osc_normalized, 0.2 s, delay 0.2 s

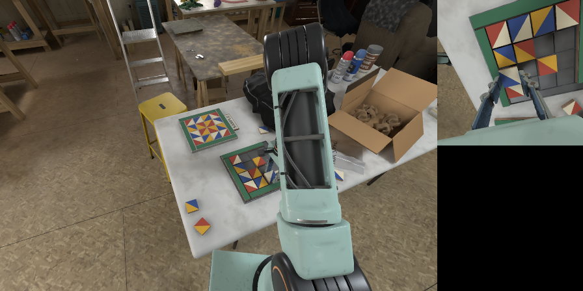R 472 -55 57, -1 0 -100, 88 47 -1, 47. Base. Camera -3 142 798, 64 6 -77, 9 -100 0

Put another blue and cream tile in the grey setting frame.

[-0.002, 0.002, -0.038, 0.000, 0.000, 0.000, 0.37, 0.000, 0.000, 0.000]
